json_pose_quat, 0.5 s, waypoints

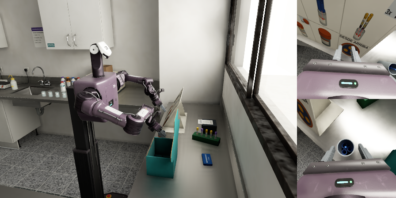R 424 166 82, 43 43 -80, 71 -71 1, 76. L 403 412 162, 53 20 -82, 36 -93 0, 28. Base. Camera 688 -1168 837, -24 91 -34, 97 25 -3
{"right": {"position": [0.424, 0.166, 0.082], "rotation": [0.120, -0.875, -0.363, -0.297], "gripper": 0.076}, "left": {"position": [0.403, 0.412, 0.162], "rotation": [0.054, -0.938, -0.175, -0.295], "gripper": 0.028}, "base": [0.000, 0.000, 0.000]}

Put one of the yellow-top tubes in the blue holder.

{"right": {"position": [0.413, 0.070, 0.173], "rotation": [0.125, -0.873, -0.365, -0.297]}, "left": {"position": [0.366, 0.532, 0.164], "rotation": [0.092, -0.907, -0.297, -0.285]}}
